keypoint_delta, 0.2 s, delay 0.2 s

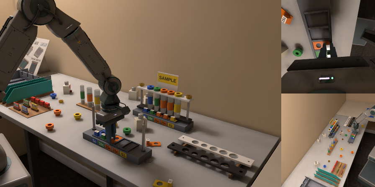R -109 530 963, 0 100 0, -63 0 -78, 11. Base. Camera 582, 1 33 94, 100 -2 0

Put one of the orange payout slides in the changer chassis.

R500500500507500509493500492
